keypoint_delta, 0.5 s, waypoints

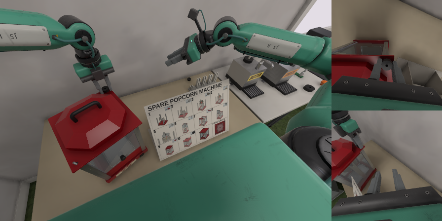R 16 305 469, -80 57 16, 19 0 98, 30. L -242 373 378, 0 100 0, 84 0 55, 25. Base. Head -24 54. Camera 675, 0 81 59, 100 0 0

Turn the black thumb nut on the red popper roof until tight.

R501500501500499497498499497 L500500501480500465521501535 B500500500
